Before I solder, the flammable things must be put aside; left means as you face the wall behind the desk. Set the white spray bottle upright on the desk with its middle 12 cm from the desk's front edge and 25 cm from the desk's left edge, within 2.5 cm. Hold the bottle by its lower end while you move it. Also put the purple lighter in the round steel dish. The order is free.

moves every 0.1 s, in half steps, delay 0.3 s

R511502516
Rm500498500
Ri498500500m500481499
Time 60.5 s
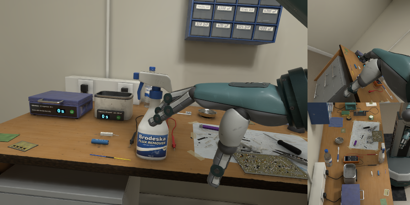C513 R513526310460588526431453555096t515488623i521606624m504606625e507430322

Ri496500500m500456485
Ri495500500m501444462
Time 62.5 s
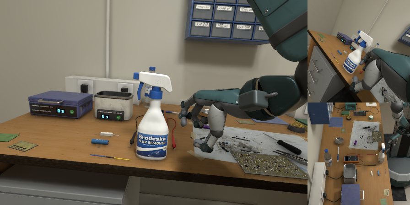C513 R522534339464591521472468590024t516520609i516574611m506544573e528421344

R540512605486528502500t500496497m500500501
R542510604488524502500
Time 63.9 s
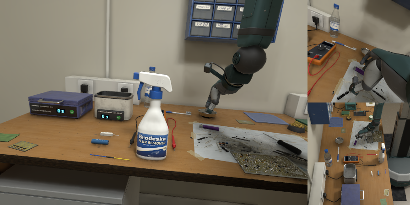C513 R554538409469594513531497595030t516516607i516578608m506543574e566406358

hold
R507504507
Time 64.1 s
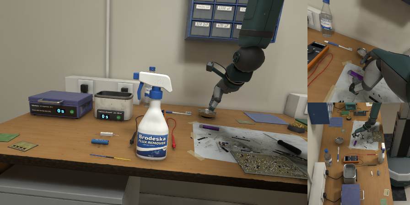C513 R558538415469594512534499594030t516516607i516578608m506543574e569407358

R505504503500500500500
hold
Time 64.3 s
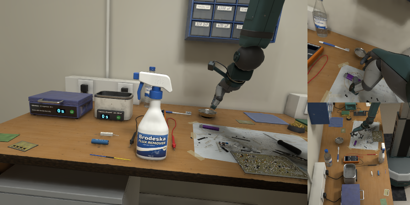C513 R560538417469595511535500593030t516516607i516578608m506543574e570408358

R503510504
R503524504e500502498
R502540502e500520500
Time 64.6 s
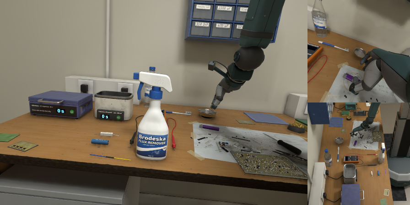C513 R560538417469595512536500593030t516516607i516578608m506543574e571408358

R502550502e500530500
R501548504e500530500
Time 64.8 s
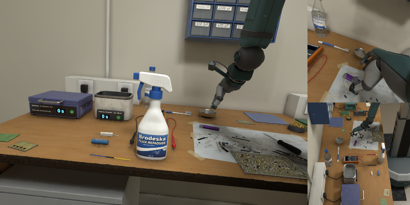C513 R560539417469595512536500593030t516516607i516578608m506543574e571410358

R501542504e500524500
R503528504e500510498
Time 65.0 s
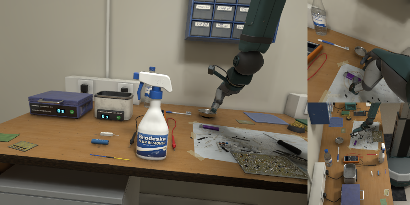C513 R560544417470595511536500593030t516516607i516578608m506543574e571415358

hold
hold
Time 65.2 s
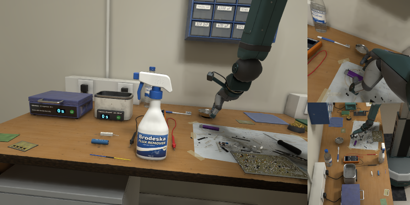C513 R560549417469595512536500593030t516516607i516578608m506543574e571419358

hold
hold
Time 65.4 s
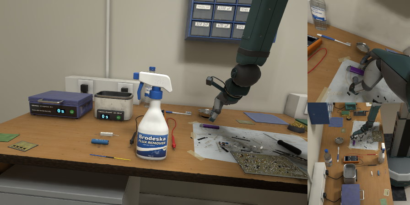C513 R560551417470595512536500593030t516516607i516578608m506543574e571420358

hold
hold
